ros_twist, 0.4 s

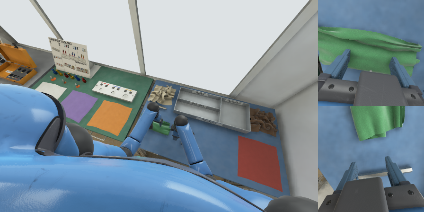R 389 -20 47, 0 0 -100, 100 -3 0, 66. L 435 160 37, 1 0 -100, -7 -100 0, 94. Base. Camera 95 20 896, 49 15 -86, 29 -96 0

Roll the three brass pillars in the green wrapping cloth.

right_twist: {linear: {x: 0.000, y: 0.000, z: 0.000}, angular: {x: 0.00, y: 0.00, z: 0.00}}
right_gripper: {position: 0.066}
left_twist: {linear: {x: 0.000, y: 0.000, z: -0.005}, angular: {x: 0.00, y: 0.00, z: 0.00}}
left_gripper: {position: 0.094}
cmd_vel: {linear: {x: 0.000, y: 0.000}, angular: {z: 0.000}}
